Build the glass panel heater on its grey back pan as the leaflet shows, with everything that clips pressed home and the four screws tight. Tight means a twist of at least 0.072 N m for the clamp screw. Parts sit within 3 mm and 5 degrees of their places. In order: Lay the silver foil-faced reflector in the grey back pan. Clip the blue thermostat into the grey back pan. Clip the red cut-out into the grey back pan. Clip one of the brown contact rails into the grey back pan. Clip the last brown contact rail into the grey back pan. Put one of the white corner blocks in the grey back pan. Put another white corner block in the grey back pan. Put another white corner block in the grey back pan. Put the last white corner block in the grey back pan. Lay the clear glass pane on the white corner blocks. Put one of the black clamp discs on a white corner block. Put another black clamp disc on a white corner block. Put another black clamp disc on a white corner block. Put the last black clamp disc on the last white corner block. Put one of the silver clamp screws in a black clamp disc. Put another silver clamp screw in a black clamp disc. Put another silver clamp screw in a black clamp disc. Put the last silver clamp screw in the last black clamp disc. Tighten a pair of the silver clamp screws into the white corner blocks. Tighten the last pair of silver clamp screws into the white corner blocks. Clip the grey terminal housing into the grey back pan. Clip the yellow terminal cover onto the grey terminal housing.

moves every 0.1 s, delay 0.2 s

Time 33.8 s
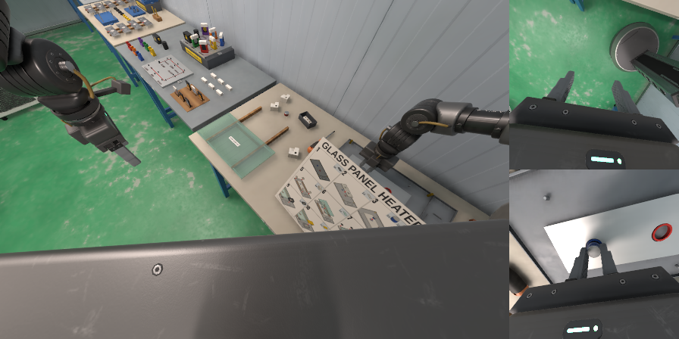C560 R615661338499600500565501424022e642556296 L419594316500600500566500425070e367506287

hold
hold
R500503500
R500506500
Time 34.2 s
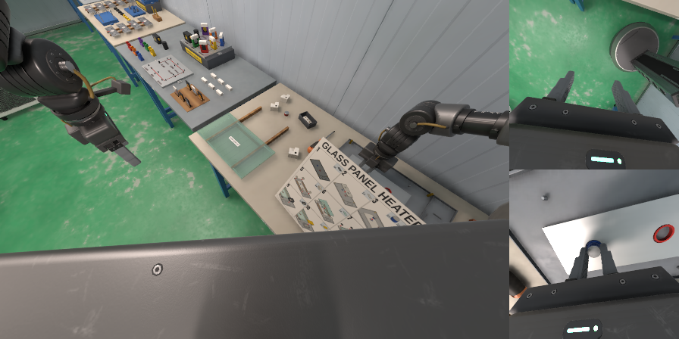C560 R615662338499600500565500424022e642556296 L419594316500600500566500425070e367506287

R499509500
R500511500
R500513500
R500515500
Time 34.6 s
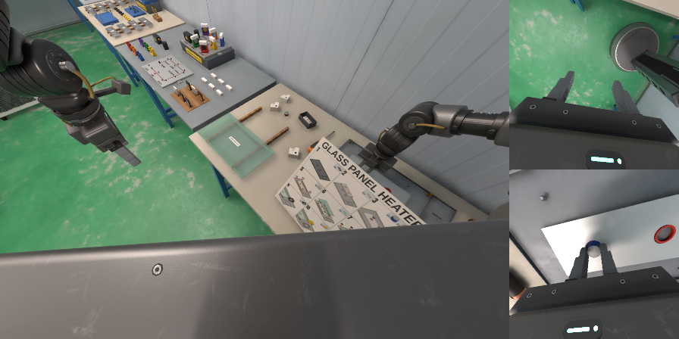C560 R616663339500600500565500424022e642557297 L419594316500600501566500425070e368507288

hold
hold
R500511500
R500506500
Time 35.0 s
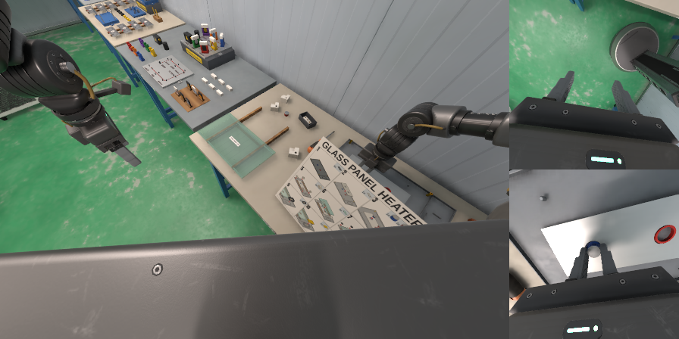C560 R616663339500600501565500424022e642557298 L419594316500600501566500425070e368507289

R500502500
R499499500
R499498500
hold
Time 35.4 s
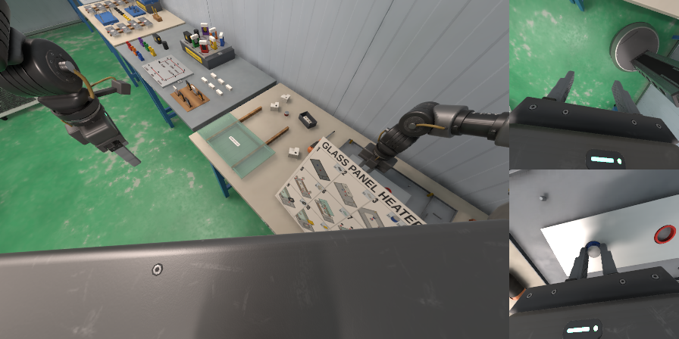C560 R616663338499600500565500424022e642557296 L419594316500600500566500425070e367506287

hold
R499498500500500500511
hold
hold
hold
